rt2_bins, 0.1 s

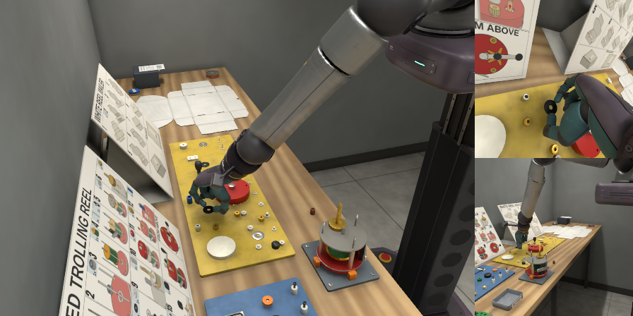R 607 65 33, 2 -1 -100, 76 -65 2, 12, tips 17 28 107, 18 65 108, 6 45 64, -10 41 57, -22 41 51. Base. Camera 629 773 614, -11 -84 -53, -99 15 -3

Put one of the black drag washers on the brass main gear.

0 114 137 136 128 128 128 255 128 128 128 128 128 128 128 128 128 128 129 127 128 128 128 128 128 128
